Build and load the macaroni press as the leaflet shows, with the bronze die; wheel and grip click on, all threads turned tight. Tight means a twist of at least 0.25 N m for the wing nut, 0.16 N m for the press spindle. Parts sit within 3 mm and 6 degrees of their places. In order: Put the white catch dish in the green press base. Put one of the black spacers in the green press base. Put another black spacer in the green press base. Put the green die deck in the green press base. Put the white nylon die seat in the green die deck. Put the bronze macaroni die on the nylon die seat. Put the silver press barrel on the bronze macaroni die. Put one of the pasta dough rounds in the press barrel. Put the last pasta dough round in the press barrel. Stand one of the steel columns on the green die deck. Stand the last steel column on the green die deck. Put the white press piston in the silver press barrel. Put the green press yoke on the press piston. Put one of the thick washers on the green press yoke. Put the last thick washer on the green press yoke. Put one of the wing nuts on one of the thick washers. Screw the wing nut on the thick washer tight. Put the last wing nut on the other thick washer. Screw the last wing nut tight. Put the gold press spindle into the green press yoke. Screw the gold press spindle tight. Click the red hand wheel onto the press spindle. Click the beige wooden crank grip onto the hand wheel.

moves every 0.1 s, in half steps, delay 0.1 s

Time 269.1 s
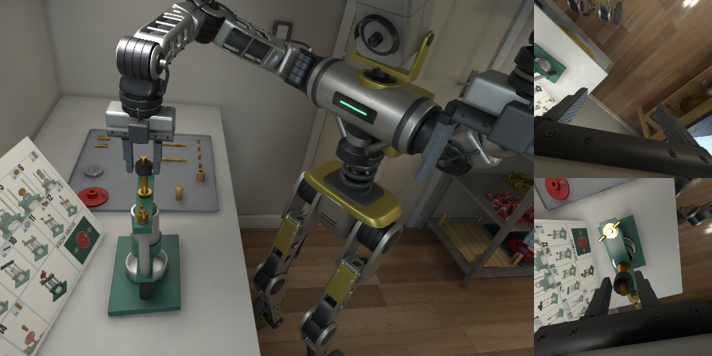C534 R460607394499600500599501515038e473550465 L568553326500600500569500428110e627524360

R500498500501400499500
R500500500501390499500
R500500500500388500500
R500500500499388499500
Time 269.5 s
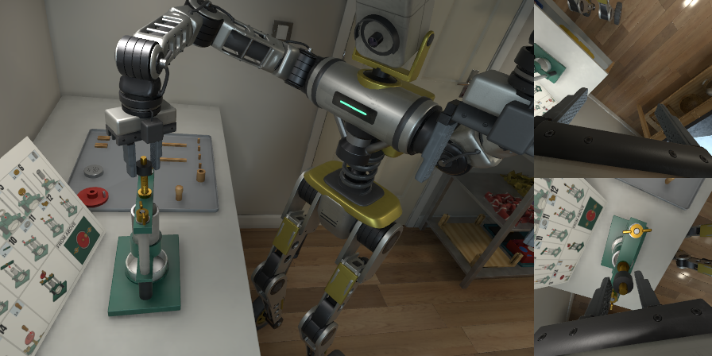C534 R460607394500600500564500576038e472552465 L568553326500600500569500428110e627524360

R500500500501388499500
R500500500500388500500e499504499
R500502500500388500500
R499500501500388500500
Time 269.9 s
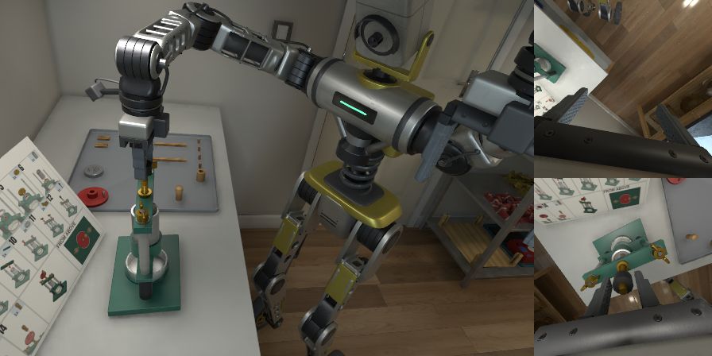C534 R460607394500600500488500599038e471554465 L568553326500600500569500428110e627524360

R500500500500388500500
R500500500500388500500
R500500500501386499500
R501500499501386499500
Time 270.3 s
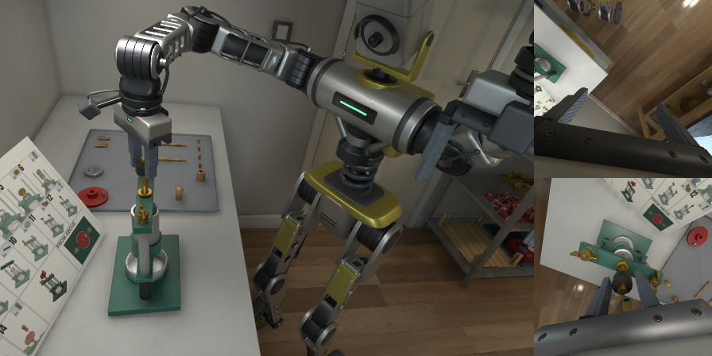C534 R460607394500600500419500559038e470556465 L568553326500600500569500428110e627524360

R501500499500388500500
R500500500499388499500
R499500501501388499500
R499500501500388500500e500498500
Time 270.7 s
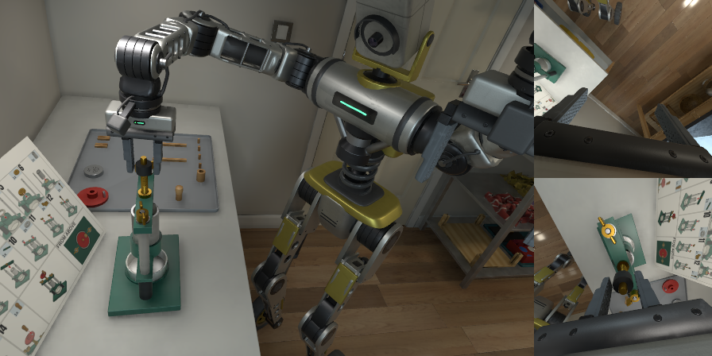C534 R460607394500600500402500480038e470559465 L568553326500600500569500428110e627524360

R501500499500388500500
R500500500500388500500
R500500500501388499500
R500500500501388499500
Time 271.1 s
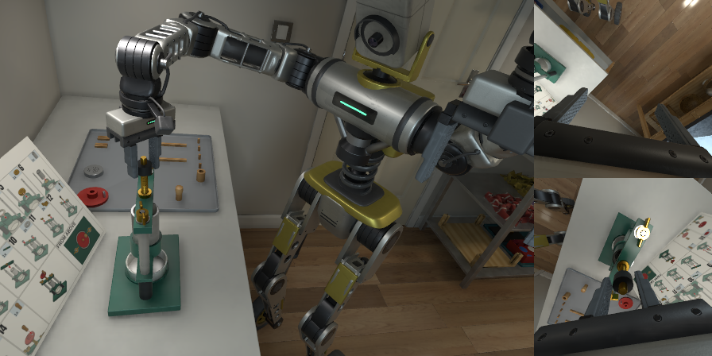C534 R460607394499600501448500415038e470559465 L568553326500600500569500428110e627524360

R500500500500388500500
R500500500500388500500
R500500500501388499500
R500500500501388499500
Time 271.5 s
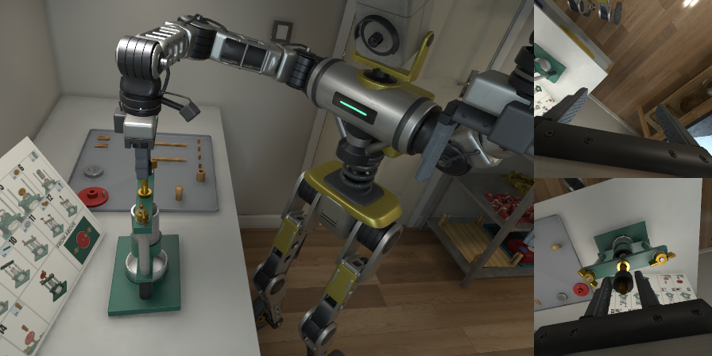C534 R460607394499600500527501404038e469561465 L568553326500600500569500428110e627524360

R500500500500388500500
R500500500500388500500
R500500500500412500462
R499500499500456500500
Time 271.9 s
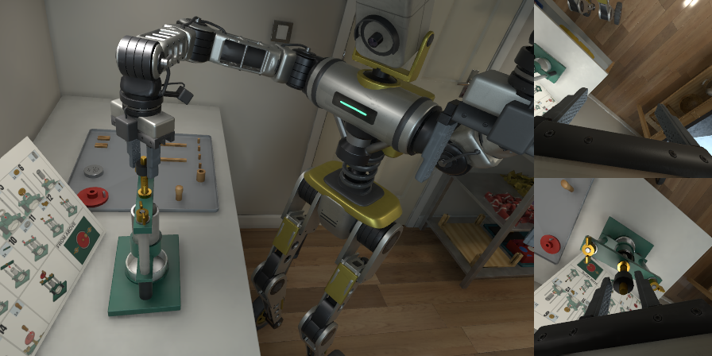C534 R460607394499600500588501453038e469563465 L568553326500600500569500428110e627524360

R500502500501488499500
hold
R499502501500524500500
R499502501500568500500e501490501
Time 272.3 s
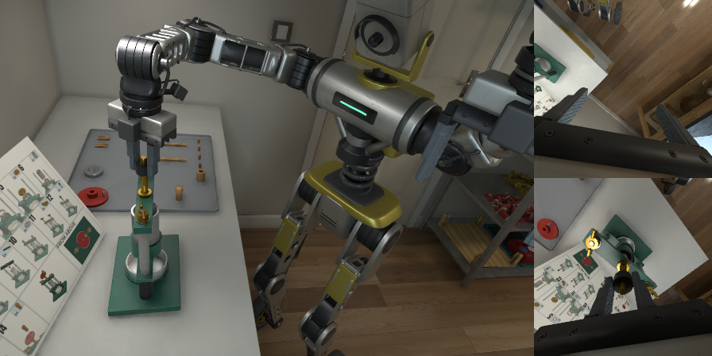C534 R460607394499600500592501462029e469563464 L568553326500600500569500428110e627524360

R499502501500602500500
R499502501500612500500
R500502500500612500500
R500502500500612500500
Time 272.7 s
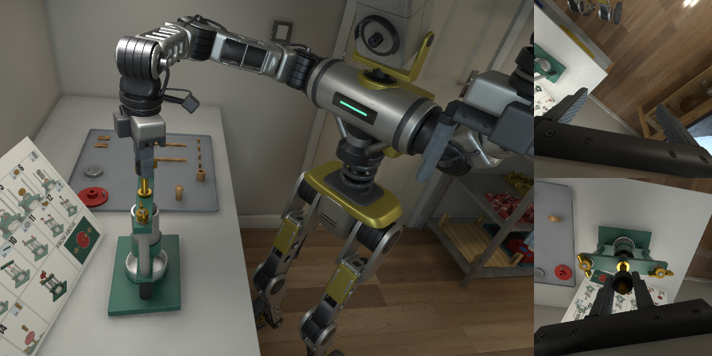C534 R460607394500600501545501411029e469561464 L569553326500600500569500428110e627524360

R499502501500612500500
R499502501500612500500
R499502501500612503500
R499502501500614503500e501488501
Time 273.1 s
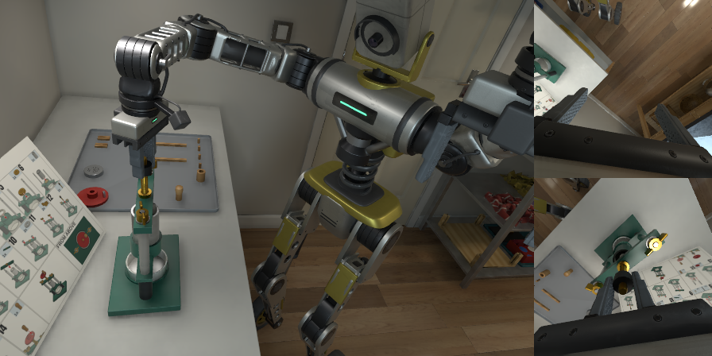C534 R460607394500600501465501406029e469561464 L569553326500600500569500428110e627524360

R499502501501614501500
R499502501501612501500
R499502501501612501500
R499502501501612501500
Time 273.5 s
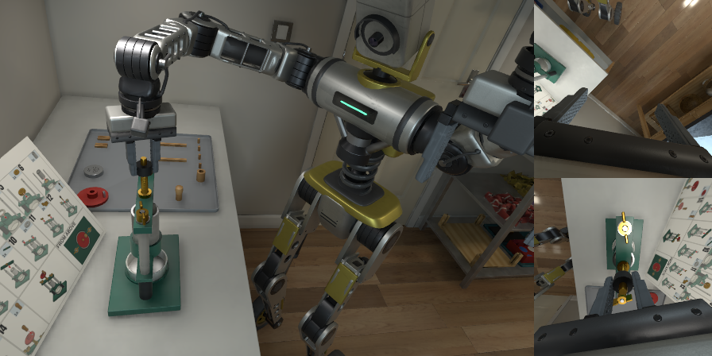C534 R460607394501600500407501462029e470559465 L569553326500600500569500428110e627524360

R499502501501612501500
R499502501501612501500
R499502501501612501500e504486499
R499502501501612501500
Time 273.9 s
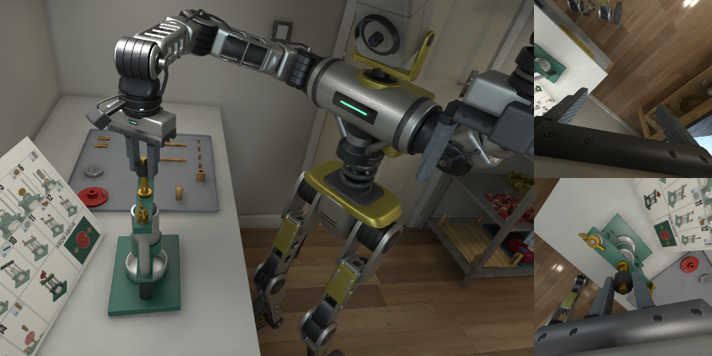C534 R460607394501600500409501542029e470558465 L569553326500600500569500428110e627524360

R499502501501612501500
R499502501501612501500
R499502501501614501500
R499502501501614501500
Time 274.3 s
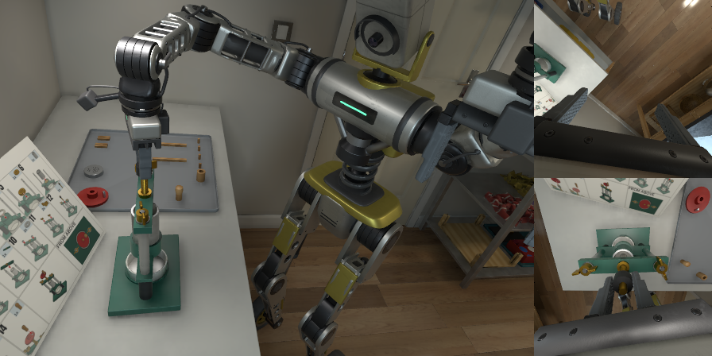C534 R460607394500600499469501595029e470556465 L569553326500600500569500428110e627524360

R499502501501612501500
R499502501503612500500
R499502501503612500500e507484496
R499502501501612501500
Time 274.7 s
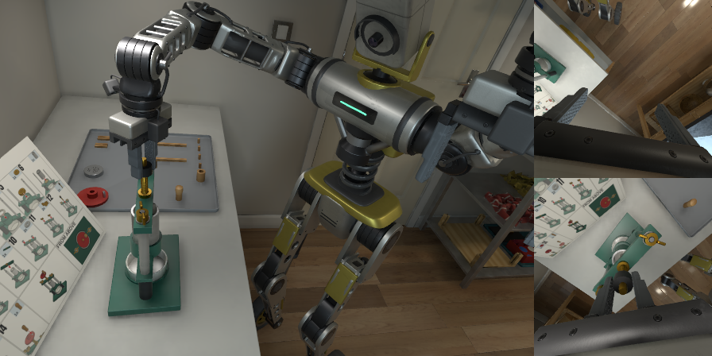C534 R460607394500600499549501587029e471554465 L569553326500600500569500428110e627524360

R499502501501612501500
R499502501503612500500
R499502501501588499500
R499502501500544500500
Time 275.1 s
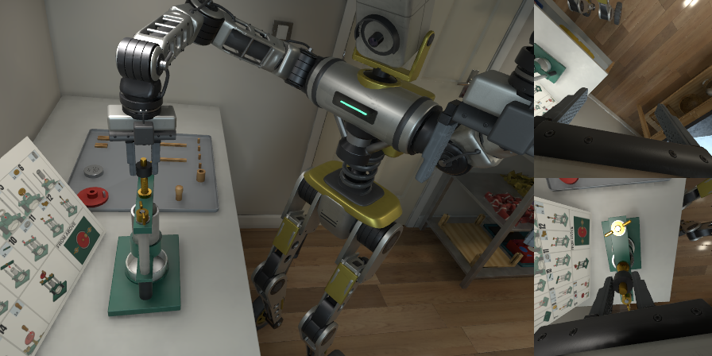C534 R460608394500600500598500520029e472551465 L569553326500600500569500428110e627524360

hold
hold
R499502501500500500510
R499502501500500500509
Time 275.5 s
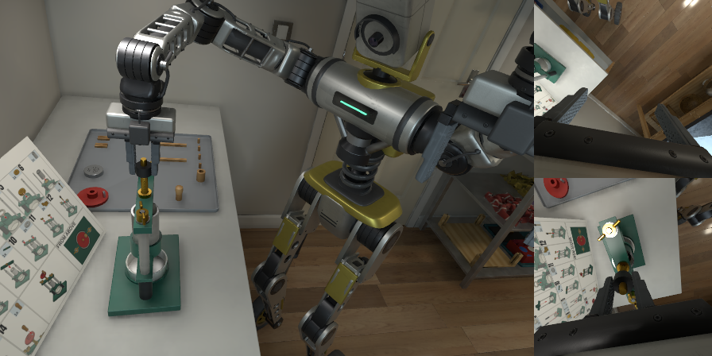C534 R460608394500600500599501515029e472551465 L569553326500600500569500428110e627524360

hold
hold
R501500499500492500500
R501500499501452499500
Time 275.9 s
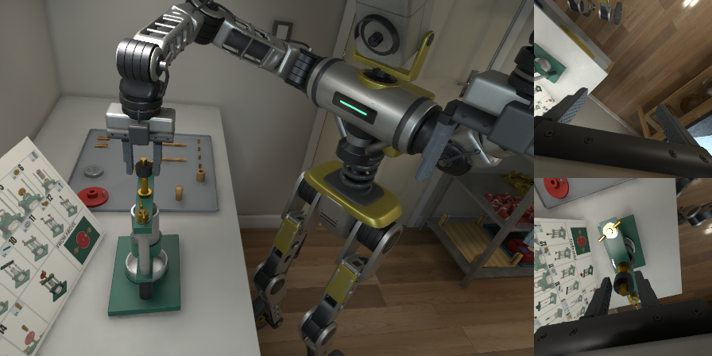C534 R460608394500600500599501515038e472551465 L568553326500600500569500428110e627524360

R500500500501410499500
R499500499500388500500
R500500500500384500500
R501500499500384500500
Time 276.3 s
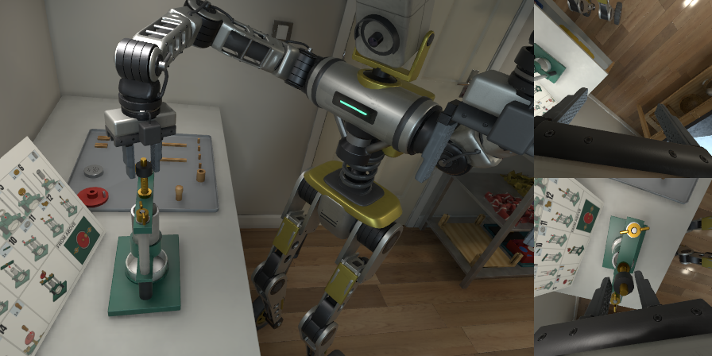C534 R460608394500600500562500579038e471554465 L568553326500600500569500428110e627524360

R500500500500384500500
R500500500501382499500
R500500500501382499500e500506500
R500500500499384499500
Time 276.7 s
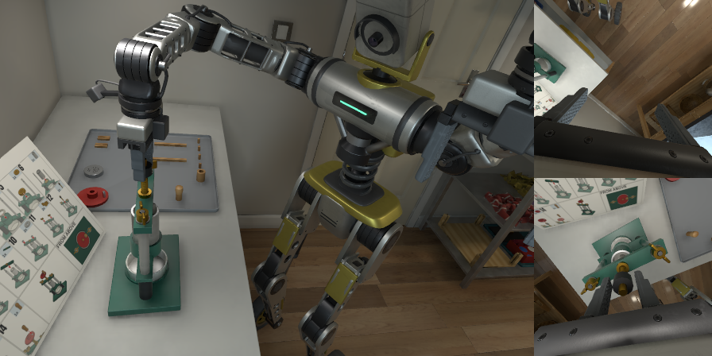C534 R460608394500600501492499600038e471556465 L568553326500600500569500428110e627524360

R500500500499384499500
R500500500500384500500
R500500500500382500500
R501500499500382500500
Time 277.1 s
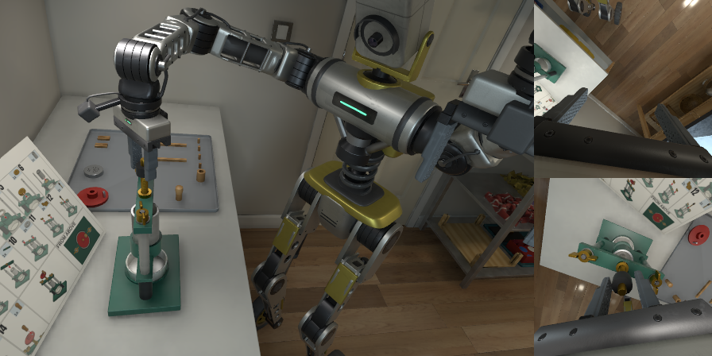C534 R460608394500600500419500559038e470557465 L568553326500600500569500428110e627524360

R500500500500384500500
R500500500501384499500
R500500500500384500500e500500500
R500500500500384500500
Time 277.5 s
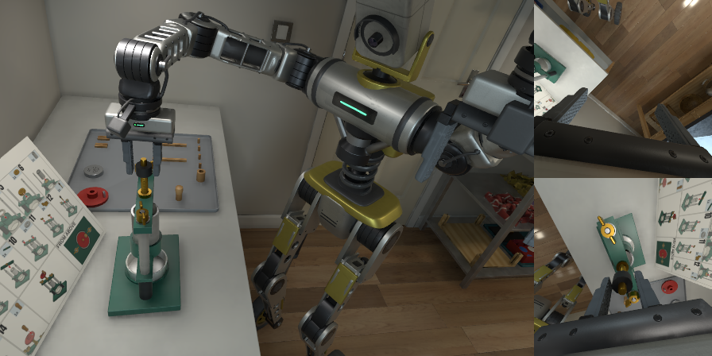C534 R460608394500600501402500478038e470559465 L568553326500600500569500428110e627524360

R500500500500384500500
R500500500501382499500
R500500500501382499500
R500500500501384499500
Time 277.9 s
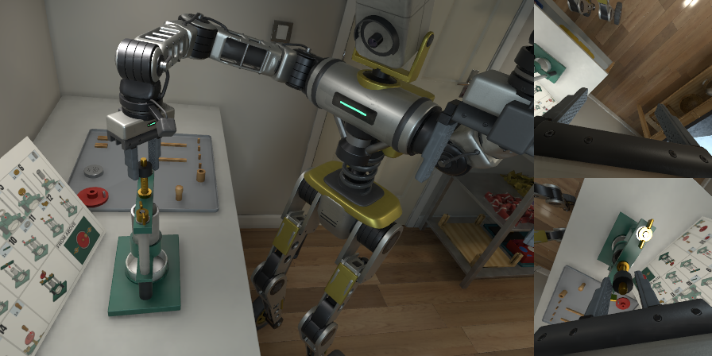C534 R460608394499600501453500412038e470560465 L568553326500600500569500428110e627524360

R500500500499384499500
R500500500499384499500
R499500501500392500462
R500500500500430500500
